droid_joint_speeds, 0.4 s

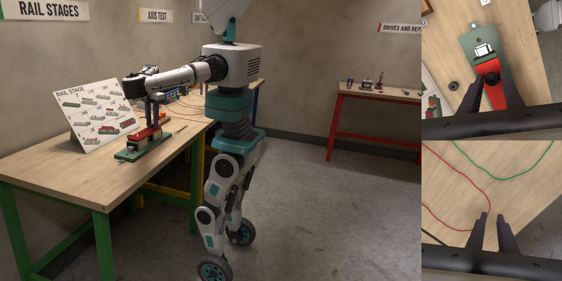R joints 97 78 -101 107 90 -86 -101, 404 -414 122, 0 0 -100, -77 -64 0, 22. L joints 72 59 -78 128 80 -92 149, 351 229 94, 0 0 -100, -99 14 0, 37. Torso joints 392. Base. Camera -499 1332 588, 40 -83 -38, -89 -45 5

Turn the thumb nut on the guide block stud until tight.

[0.00, 0.00, 0.00, 0.00, 0.00, 0.00, 0.00, 0.82, 0.00, 0.00, 0.00, 0.00, 0.00, 0.00, 0.03, 1.00, 0.000, 0.000, 0.000, 0.000]
